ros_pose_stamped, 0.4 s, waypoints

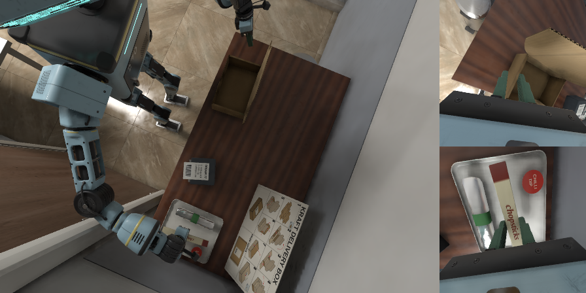R 445 -670 84, 11 -7 -99, -3 -100 7, 27. L 484 228 160, 36 -25 -90, 19 -93 33, 22. Base. Camera 504 -337 1127, -2 9 -100, 96 28 0
right_pose: {position: {x: 0.4447, y: -0.6700, z: 0.0837}, orientation: {x: 0.998, y: -0.014, z: 0.055, w: 0.036}}
right_gripper: {position: 0.0269}
left_pose: {position: {x: 0.4844, y: 0.2284, z: 0.1596}, orientation: {x: 0.967, y: 0.123, z: 0.169, w: 0.150}}
left_gripper: {position: 0.0218}
base: {forward: 0.0000, left: 0.0000, turn_left: 0.000}

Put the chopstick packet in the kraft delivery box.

right_pose: {position: {x: 0.4911, y: -0.5576, z: 0.1050}, orientation: {x: 0.979, y: 0.198, z: 0.055, w: 0.016}}
right_gripper: {position: 0.0223}
left_pose: {position: {x: 0.4845, y: 0.2284, z: 0.1593}, orientation: {x: 0.967, y: 0.123, z: 0.168, w: 0.150}}
